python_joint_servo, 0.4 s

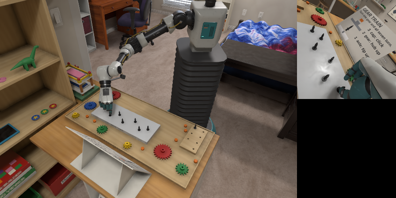R joints 10 63 75 78 -52 -27, 464 -606 73, 8 0 -100, 99 12 8, 10, tips 15 29 124, 15 65 126, 7 44 68, -10 41 59, -22 40 53. Torso joints 330. Base. Camera 1316 -411 886, -76 2 -65, 2 100 1
arm.servo_j([0.182, 1.093, 1.302, 1.368, -0.908, -0.467])
arm.gripper.move(0.010)
arm.move_thumb(0.015, 0.029, 0.124)
arm.move_index(0.015, 0.065, 0.126)
arm.move_middle(0.007, 0.044, 0.068)
arm.move_ring(-0.010, 0.041, 0.059)
arm.move_little(-0.022, 0.040, 0.053)
torso.move(0.330)
base.move(0.000, 0.000, 0.000)

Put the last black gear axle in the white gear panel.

arm.servo_j([0.126, 1.047, 1.588, 1.203, -0.967, -0.256])
arm.move_index(0.015, 0.065, 0.125)
arm.move_middle(0.006, 0.044, 0.073)
arm.move_ring(-0.010, 0.040, 0.066)
arm.move_little(-0.021, 0.040, 0.059)
